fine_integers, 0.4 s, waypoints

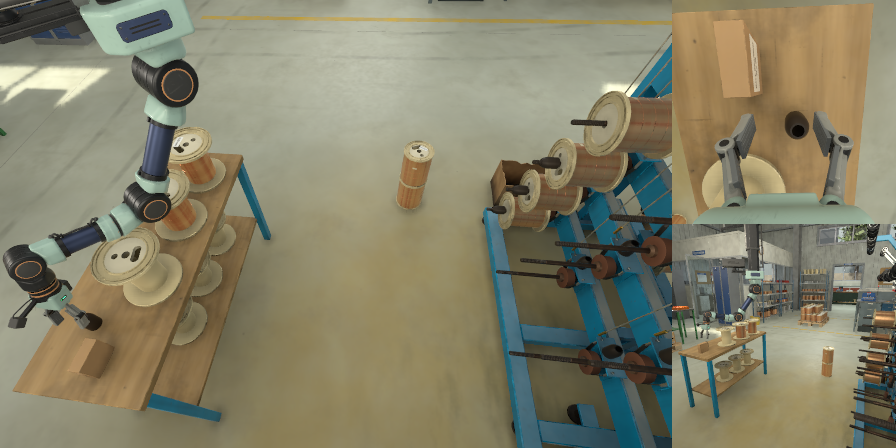R 555 151 116, 22 23 -95, 73 -68 1, 69. Base. Camera 83 861 1020, -30 -48 -82, -81 58 -5
55527,15114,11645,-27325,-11943,-4541,6947,0,0,0

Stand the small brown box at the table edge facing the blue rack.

55801,24161,11607,-26133,-11393,-7015,6849,-14,11,1
